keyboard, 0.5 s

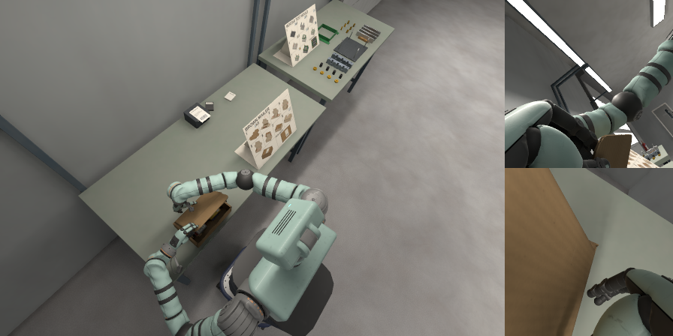R -187 1156 404, 48 83 28, -78 55 -30, 80, tips 13 -7 104, 18 86 105, 4 85 105. L -125 1030 270, 63 45 63, -14 87 -48, 2, tips 14 -29 104, 18 -47 105, 5 -39 103. Base. Camera 2045, 10 87 48, 99 -11 0

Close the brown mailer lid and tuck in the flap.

R> f2 s2 L> x2
